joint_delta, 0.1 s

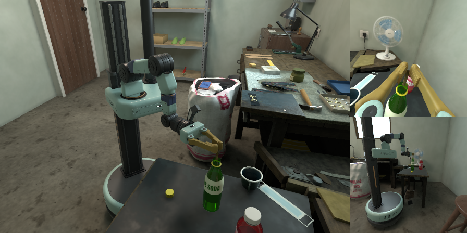R joints -10 62 113 0 -86 0, 528 85 763, 98 18 0, 18 -98 0, 6. Torso joints 527. Camera 918 -297 1167, -75 45 -49, 51 86 0

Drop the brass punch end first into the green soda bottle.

R500522485500496496497
